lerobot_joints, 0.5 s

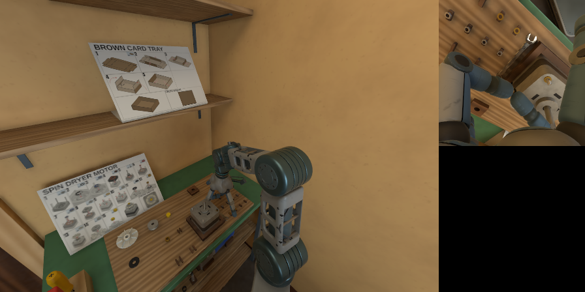R joints 46 -52 4 116 -1 54 -96, 517 -78 129, 9 2 -100, -23 97 -1, 3, tips 0 -11 128, 109 0 150, 0 11 128, -110 0 149. Torso joints 584. Base. Camera 24 129 731, 80 -33 -50, -38 -93 0
{"j1.pos": 45.6, "j2.pos": -52.1, "j3.pos": 4.2, "j4.pos": 116.3, "j5.pos": -0.5, "j6.pos": 54.4, "j7.pos": -96.3, "grip.pos": 2, "thumb_x.pos": 0.0, "thumb_y.pos": -10.9, "thumb_z.pos": 127.7, "index_x.pos": 109.5, "index_y.pos": 0.0, "index_z.pos": 149.5, "middle_x.pos": 0.0, "middle_y.pos": 10.7, "middle_z.pos": 127.9, "ring_x.pos": -110.2, "ring_y.pos": 0.0, "ring_z.pos": 149.2, "t1.pos": 583.7, "forward.pos": 0.0, "left.pos": 0.0, "turn_left.pos": 0.0}

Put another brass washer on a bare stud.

{"j1.pos": 31.4, "j2.pos": -53.1, "j3.pos": 4.5, "j4.pos": 108.8, "j5.pos": 1.2, "j6.pos": 65.4, "j7.pos": -77.3, "grip.pos": 0, "thumb_x.pos": 0.0, "thumb_y.pos": -9.0, "thumb_z.pos": 126.2, "index_x.pos": 108.5, "index_y.pos": 0.0, "index_z.pos": 149.5, "middle_x.pos": 0.0, "middle_y.pos": 8.0, "middle_z.pos": 125.7, "ring_x.pos": -109.7, "ring_y.pos": 0.0, "ring_z.pos": 149.5, "t1.pos": 583.6, "forward.pos": 0.1, "left.pos": 0.0, "turn_left.pos": 0.0}
